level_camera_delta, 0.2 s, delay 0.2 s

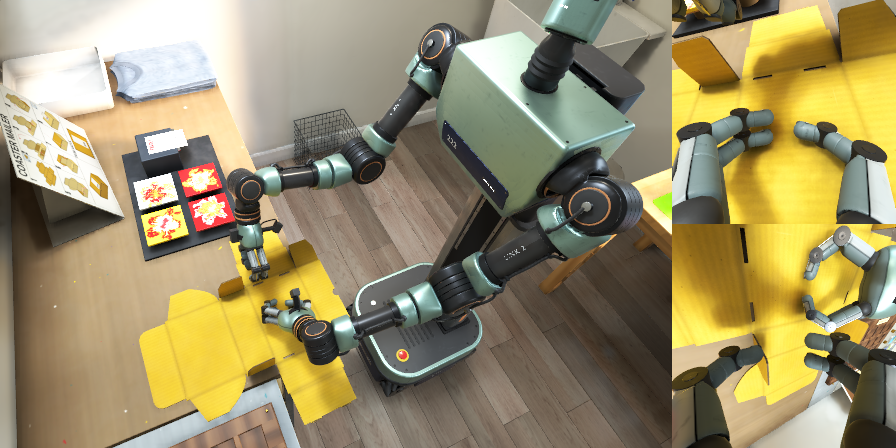R -139 946 501, 6 86 -51, 48 -47 -74, 40, tips 0 -29 130, 12 28 131, -12 28 131. L -70 1016 458, -43 62 65, 90 23 37, 20, tips 0 18 129, 12 -18 131, -12 -19 131. Base. Camera 1028, 6 82 58, 100 -7 0

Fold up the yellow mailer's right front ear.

R543535564520502490499t500500500i500500500m500500500 L506520502499500501511t500508504i500500500m500495503 B500500500
